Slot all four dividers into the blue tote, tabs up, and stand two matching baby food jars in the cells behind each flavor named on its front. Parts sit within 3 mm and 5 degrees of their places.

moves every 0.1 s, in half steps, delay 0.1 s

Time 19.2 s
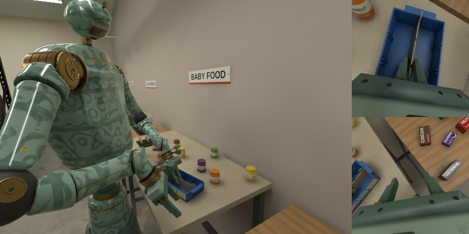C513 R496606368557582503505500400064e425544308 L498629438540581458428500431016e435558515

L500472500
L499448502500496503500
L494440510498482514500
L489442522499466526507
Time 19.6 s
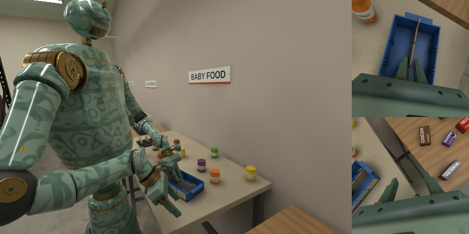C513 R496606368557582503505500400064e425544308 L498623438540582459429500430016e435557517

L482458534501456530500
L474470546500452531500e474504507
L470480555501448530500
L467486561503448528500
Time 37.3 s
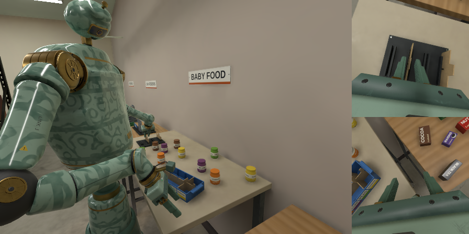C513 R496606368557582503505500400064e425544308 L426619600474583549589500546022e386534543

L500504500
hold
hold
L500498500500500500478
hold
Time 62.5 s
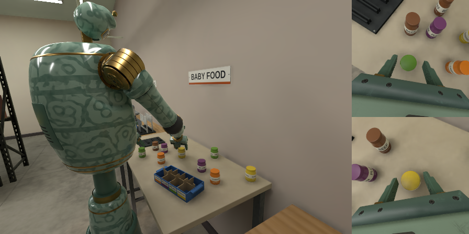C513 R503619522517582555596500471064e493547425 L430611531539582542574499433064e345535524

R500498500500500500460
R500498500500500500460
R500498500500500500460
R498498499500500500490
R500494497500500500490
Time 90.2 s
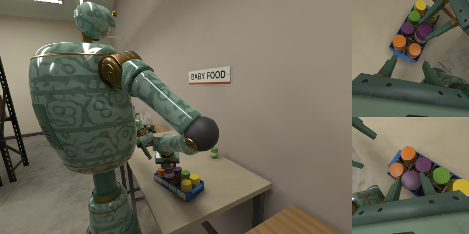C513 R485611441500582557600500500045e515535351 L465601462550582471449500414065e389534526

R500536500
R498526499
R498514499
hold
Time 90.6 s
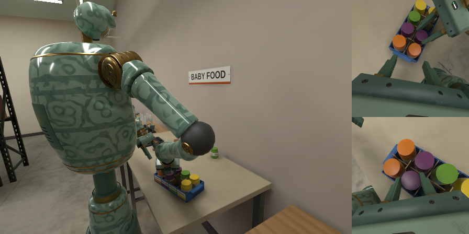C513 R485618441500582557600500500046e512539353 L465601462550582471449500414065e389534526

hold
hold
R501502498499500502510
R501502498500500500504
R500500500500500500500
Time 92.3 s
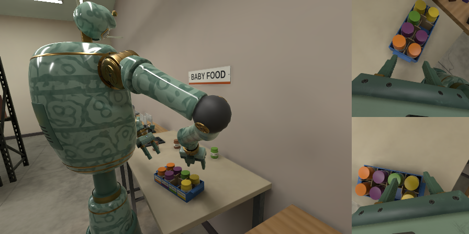C513 R523605432520588543590501456064e521521346 L465601462550582471449500414065e389534526

R605498471497534497500
R604498472497534497500
R604498472497536497500
R607498472500536497500
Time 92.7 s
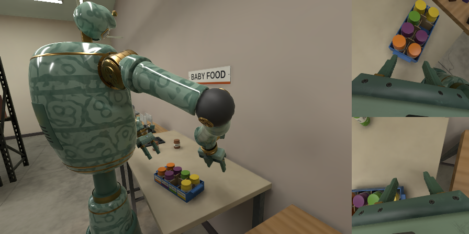C513 R546604425531589534575499434064e522517346 L465601462550582471449500414065e389534526

R605498471501534496500
R604498472499534494500
R604496472501534493500
R604496472502534491500
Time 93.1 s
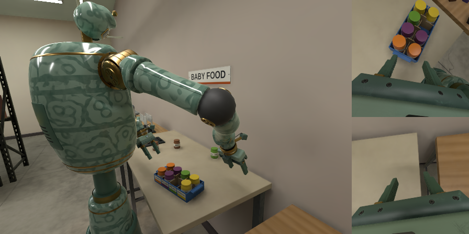C513 R570604419542587525555498416064e524517348 L465601462550582471449500414065e389534526

R604496472504534493500
R603496474504534493500
R601498472502534491500
R587498476502528491500
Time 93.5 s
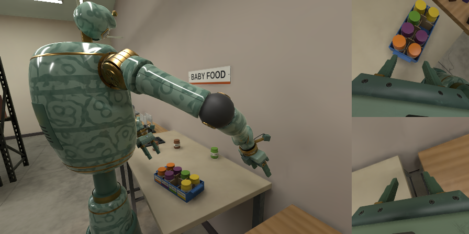C513 R593603413551585515531498405064e525521354 L465601462550582471449500414065e389534526

R565500481504520493500
R537500490502512494500
R514500496
hold
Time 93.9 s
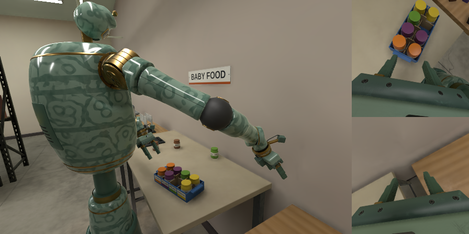C513 R605603409556582509518499402064e526524361 L465601462550582471449500414065e389534526

hold
hold
R500500500
B501503502
B503511508
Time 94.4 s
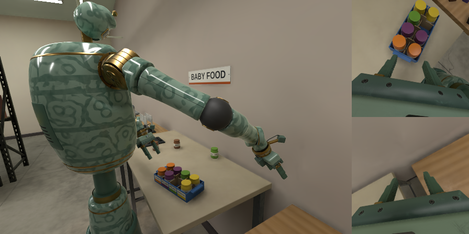C513 R605604409557582509518499402064e526525362 L465601462550582471449500414065e389534526

B507523516
B510535525
B513546532
B515554537
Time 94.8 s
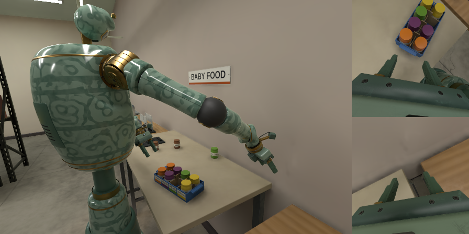C513 R601604426556582512522499403064e524525375 L458601472551582474454500411065e379534534

B515557539
B515559541
B516559541
B515554538
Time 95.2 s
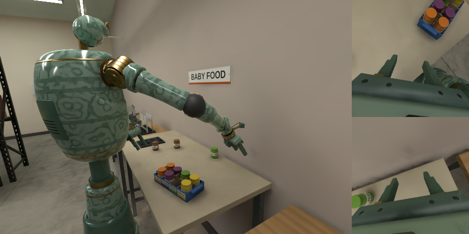C513 R584604471554582518534499406064e513525411 L436601499554582480465500406065e350534550

B513549534
B511540528
B509530521
B505518513
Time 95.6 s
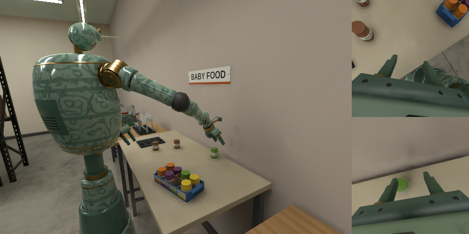C513 R564603508552582524543498410064e501525440 L415601521556581485474500403065e325534562

hold
hold
R507518495 B500500500
R507532498500502500500
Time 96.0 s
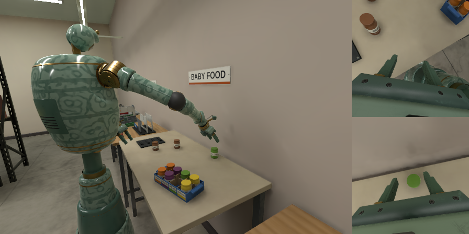C513 R560603515552582525545498411064e499525446 L411601524556581487477500403065e319534564

R503532503500502500500
R502526501
R503518497
hold
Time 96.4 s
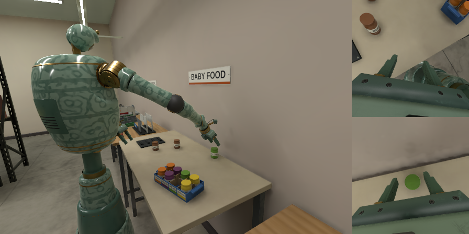C513 R561610515552582525545499411064e496528451 L410601525556581487477500403065e319534564

hold
hold
hold
hold
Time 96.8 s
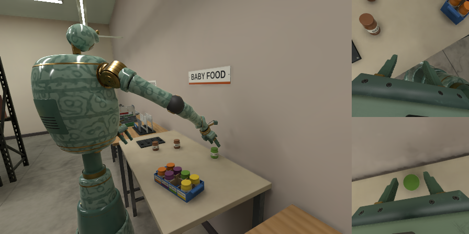C513 R561611515552582525545499411064e496529451 L410601524556582487477500403065e319534564

R496514499
R492528501
R493532502
R497526500
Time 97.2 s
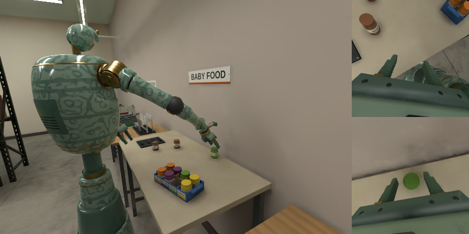C513 R561615515552582525545499411064e495531453 L410601524556582487477500403065e319534564

R500518500
R500510500
hold
hold
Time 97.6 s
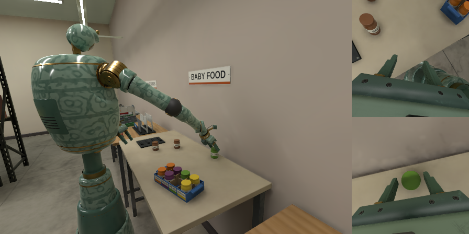C513 R560619515552582525545499411064e493533456 L410601524556582487477500403065e319534564

R498498499500502500460
R498500499500502500460
R500500500500500500460
R500500500500500500490
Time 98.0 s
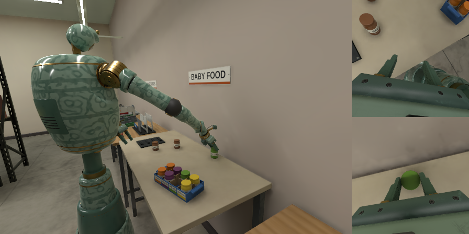C513 R560619515552582524544499410046e493533456 L410601524556582487477500403065e319534564

R500496500500500500490
R500472497500500500490
R498446493500504500500
R485424477500508500500
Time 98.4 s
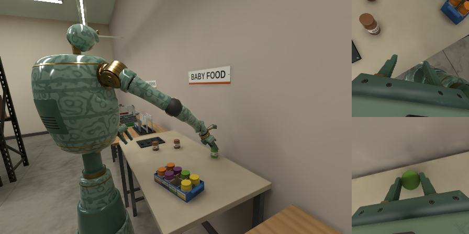C513 R560617515552582524544499410045e494532454 L411601524556582487477500403065e319534564

R469416459500510500500
R455426439500512500500
R445448425500512503500
R437466416500512503500
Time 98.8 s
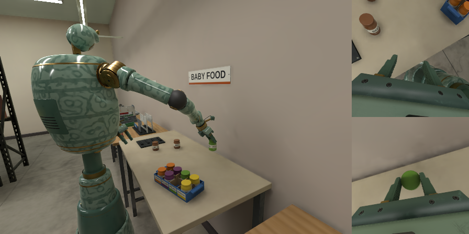C513 R554600506554582520537499407045e500520437 L410601524556582487477500403065e319534564

R434480411499512502500
R432490410499512502500
R432498410499514502500
R432500410499514502500
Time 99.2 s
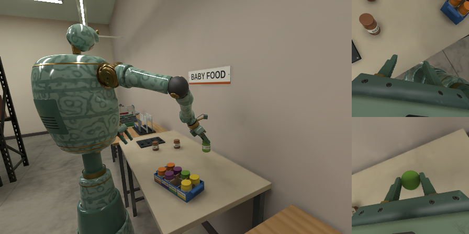C513 R541595488555582516529499404045e501505423 L410601524556582487477500403065e319534564

R432500410499512502500
R433500408498512499500
R433502408500514500500
R432502410499514502500
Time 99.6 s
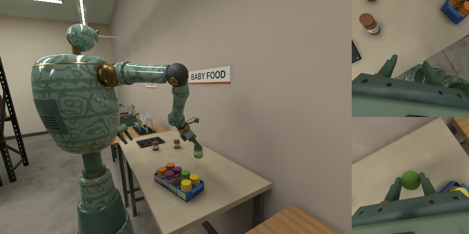C513 R526595468557582511520499402045e501493418 L410601524556582487477500403065e319534564

R432500410499512502500
R432500410498512499500
R434502411498514499500
R435502412500514500500
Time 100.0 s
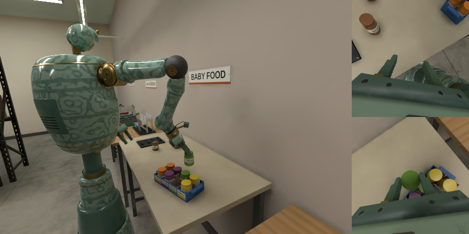C513 R511595449557582506511499401045e500487416 L410601524556582487477500403065e319534564

R439506418499512502500
R455516439499508502500
R471522463500506500500
R487514484
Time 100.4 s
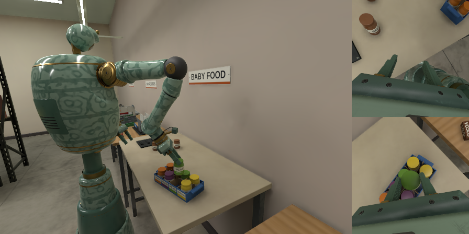C513 R499597432557582501503499400045e500489415 L410601524556582487477500403065e319534564

R497504495
hold
hold
R496522502
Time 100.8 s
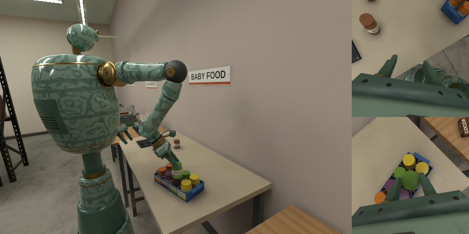C513 R497599429557582500501499400045e499492415 L410601524556582487477500403065e319534564

R495546503
R497552503
R499546502
R497544500
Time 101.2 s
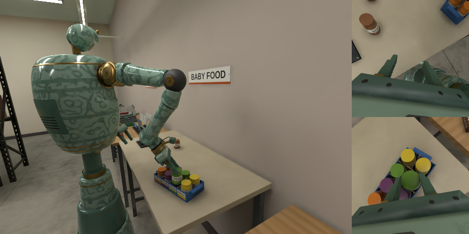C513 R496608430557582500501499400045e498500414 L410601524556582487477500403065e319534564

R498544499
R500536500
R499526502
R499512502
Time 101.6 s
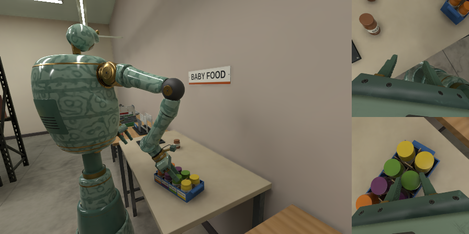C513 R497617430558582500501499400045e496509414 L410601524556582487477500403065e319534564

hold
R500504500
hold
R500504500499500502510
R500504500499500502504
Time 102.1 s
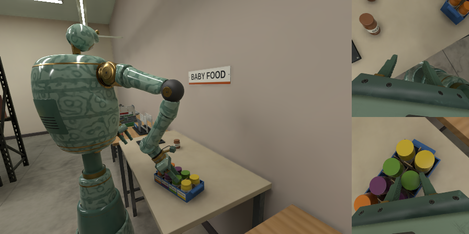C513 R496618430558581500501499400045e496510413 L410601524556582487477500403065e319534564

hold
hold
R499496502
R499478502
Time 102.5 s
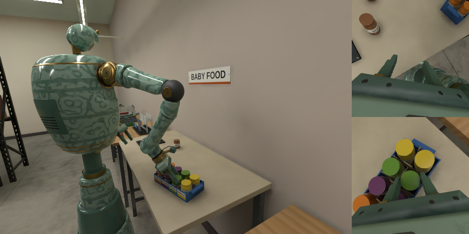C513 R496618430558582500501499400049e496510414 L410601524556582487477500403065e319534564

R497458497
R483446480
R463442464500500500530
R450444451
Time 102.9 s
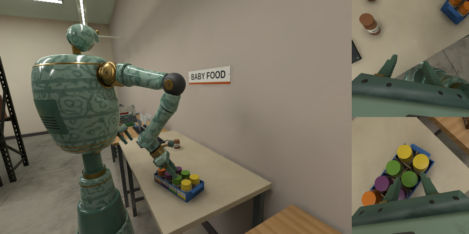C513 R494609427557582500501499400049e497504413 L410601524556582487477500403065e319534564

R445450444
R444456445
R447460448
R459472458
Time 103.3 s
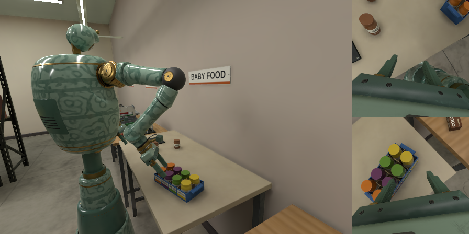C513 R482598416557582500501499400079e497499412 L410601524556582487477500403065e319534564

R472484471
R485492487
hold
hold
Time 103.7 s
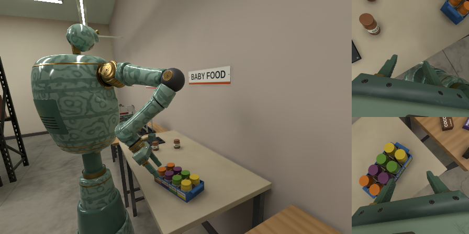C513 R477595411557582500502499400079e497499411 L410601524556582487477500403065e319534564

hold
R505504522500500500475
R510510550500502500500
R517514574
R519516589500502500500
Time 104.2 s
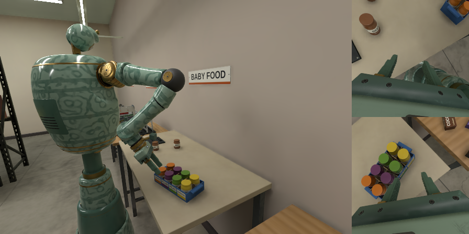C513 R478596416557582500501499400054e497500411 L410601524556582487477500403065e319534564

R519516596500502500500
R519516599500502500500
R519518599
R519520599501502498500e499548526
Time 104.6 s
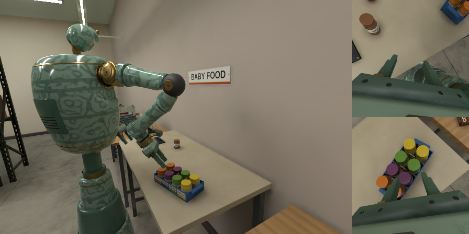C513 R482600437557582498499499400054e497505413 L410601524556582487477500403065e319534564

R520524595e497552531
R518528588500502500500
R513532563
R506532536
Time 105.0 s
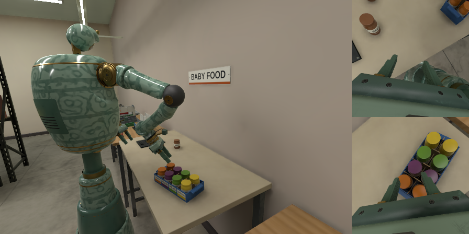C513 R486606457558582497497498400054e496517420 L410601524556582487477500403065e319534564

R503518515
hold
R500500500
hold
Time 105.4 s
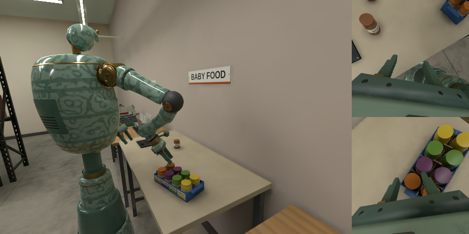C513 R487610463558582497497498400054e495522422 L410601524556582487477500403065e319534564

R498502499
R497512497
R497524497
R497530497
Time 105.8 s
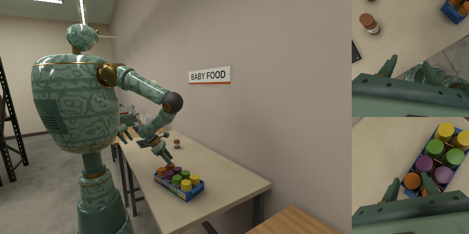C513 R487612462558582497497499400054e494523422 L410601524556582487477500403065e319534564

R498530499
R500520500
R500510500
hold
